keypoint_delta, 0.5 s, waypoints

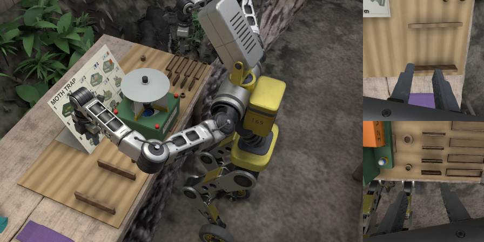R 40 1006 1316, 0 100 0, 14 0 99, 49. L -289 1005 762, 0 100 0, 79 0 -62, 29. Base. Camera 1289, 2 76 65, 100 -3 0

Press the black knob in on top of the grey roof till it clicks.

done
